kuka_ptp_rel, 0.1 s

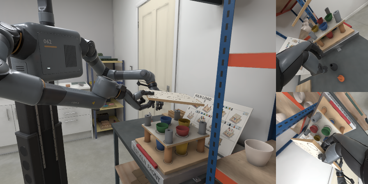R joints 56 46 -87 112 -14 -28 -96, 543 112 329, 59 78 21, 14 17 -98, 7, tips 16 36 123, 25 59 124, 6 60 124, -14 43 57. L joints -16 50 10 110 71 -62 -34, 453 431 175, 1 0 -100, -83 56 -1, 36, tips 16 -21 123, 26 -73 125, 6 -73 125, -13 -41 66. Torso joints 878. Base. Camera 782 -541 498, -42 88 -21, 90 43 0

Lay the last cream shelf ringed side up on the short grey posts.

R: PTP_REL {A1 -4.32, A2 -1.96, A3 4.69, A4 -5.59, A5 -4.28, A6 8.79, A7 -0.40}
R: GRIP(0.0)
L: PTP_REL {A1 0.06, A2 0.00, A3 -0.05, A4 -0.06, A5 -0.01, A6 0.00, A7 0.00}
L: GRIP(36.0)
